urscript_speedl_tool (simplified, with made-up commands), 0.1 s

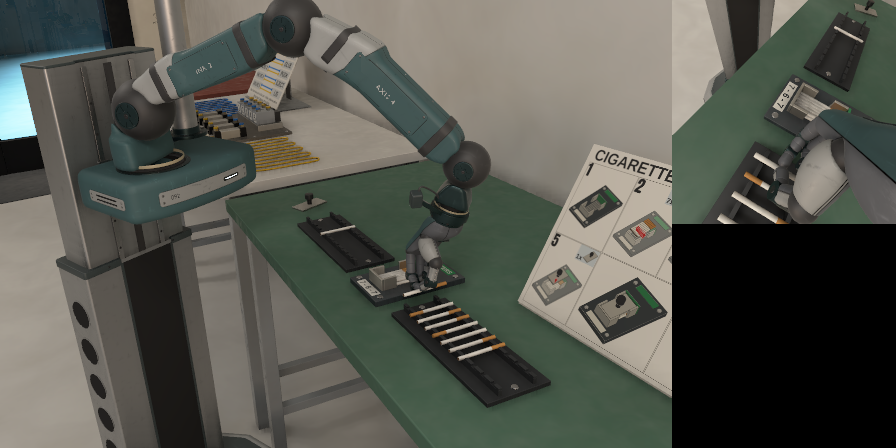R 115 548 983, -10 86 -50, -36 43 83, 0, tips 18 36 106, 19 53 108, 7 43 69. Base. Camera 590, -2 38 92, 100 6 0

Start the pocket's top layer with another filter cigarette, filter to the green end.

speedl(in_tool([0.020, 0.027, -0.076, 0.00, 0.00, 0.00]), a=5)
rq_move(255)
set_thumb([0.000, 0.000, 0.000])
set_index([0.000, 0.000, 0.000])
set_middle([0.000, 0.000, 0.000])
set_base([0.000, 0.000, 0.00])
